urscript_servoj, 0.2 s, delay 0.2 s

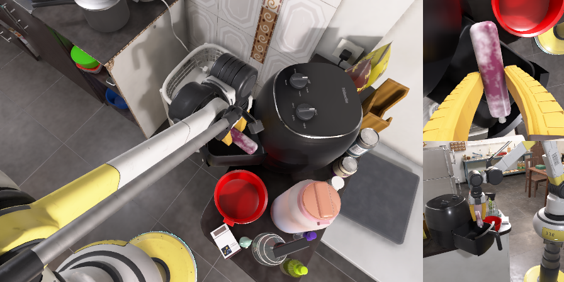R joints 47 25 124 -5 88 93, 394 -419 174, -4 -8 -100, -65 76 -3, 33. Torso joints 241. Camera 112 -307 862, 36 -7 -93, -14 -99 2
servoj([0.8151, 0.4445, 2.1664, -0.0875, 1.5419, 1.6266])
rq_move(179)
set_torso([0.241])

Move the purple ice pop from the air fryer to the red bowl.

servoj([0.8960, 0.2451, 2.1661, -0.1499, 1.4539, 1.2697])
rq_move(202)
